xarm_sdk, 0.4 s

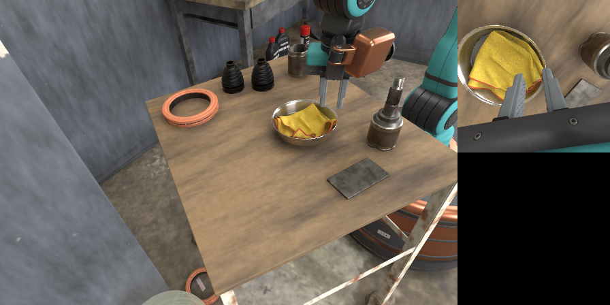R 487 248 907, 0 0 -100, -93 36 0, 24. Camera 681 778 1297, 6 -72 -69, -99 4 -13
arm.set_servo_cartesian([486.6, 247.5, 907.3, -180.0, 0.1, -111.2])
arm.set_gripper_position(186)

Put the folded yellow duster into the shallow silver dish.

arm.set_servo_cartesian([482.6, 252.9, 906.7, -180.0, 0.1, -108.0])
